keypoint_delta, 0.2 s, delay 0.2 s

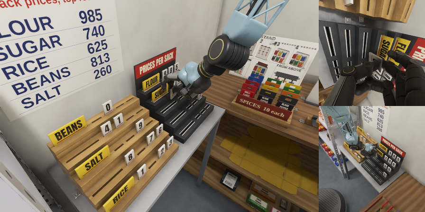R 78 379 598, -40 77 50, -67 -62 41, 0, tips 0 8 164, 30 51 178, 0 29 179, -30 -25 119. Camera 1364, 0 61 80, 100 -1 0

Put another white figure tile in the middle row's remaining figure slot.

R547522563506503500499497504t500500500i500500500m500496499r500500500
